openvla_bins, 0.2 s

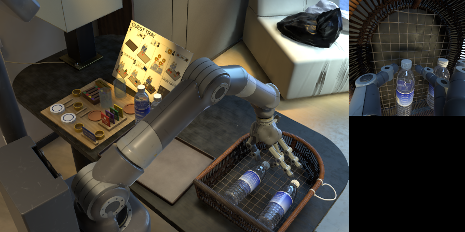R 346 167 1474, 13 84 53, 71 29 -64, 43, tips 0 -34 176, 30 123 159, 0 32 178, -30 125 157. Base. Camera 1934, 2 -75 -66

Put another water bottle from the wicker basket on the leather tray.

130 139 135 128 128 128 73 128 128 128 128 128 128 128 128 128 128 128 128 128 128 128
